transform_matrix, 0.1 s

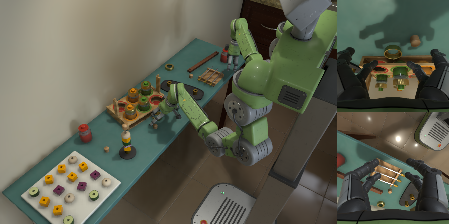R 402 -475 139, -1 0 -100, -47 88 0, 60, tips 18 -38 147, 18 38 147, -18 38 147, -18 -38 146. L 535 36 57, 42 -11 -90, 26 97 0, 126, tips 19 88 138, 18 -88 137, -18 -44 146, -18 43 146. Base. Camera -82 908 1131, 39 -59 -70, -82 -57 3
right matrix: -0.885 -0.466 -0.009 0.402 -0.466 0.885 -0.003 -0.475 0.010 0.002 -1.000 0.139; gripper: 0.060; thumb: 0.018 -0.038 0.147; index: 0.018 0.038 0.147; middle: -0.018 0.038 0.147; ring: -0.018 -0.038 0.146
left matrix: -0.870 0.258 0.420 0.535 0.232 0.966 -0.113 0.036 -0.434 -0.001 -0.901 0.057; gripper: 0.126; thumb: 0.019 0.088 0.138; index: 0.018 -0.088 0.137; middle: -0.018 -0.044 0.146; ring: -0.018 0.043 0.146
base: 0.000 0.000 0.000

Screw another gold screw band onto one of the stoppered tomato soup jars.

right matrix: -0.885 -0.466 -0.010 0.402 -0.466 0.885 -0.003 -0.475 0.010 0.001 -1.000 0.139; thumb: 0.018 -0.039 0.147; index: 0.018 0.039 0.147; middle: -0.018 0.037 0.147
left matrix: -0.870 0.258 0.420 0.536 0.232 0.966 -0.113 0.036 -0.434 -0.001 -0.901 0.055; thumb: 0.019 0.094 0.135; index: 0.018 -0.093 0.135
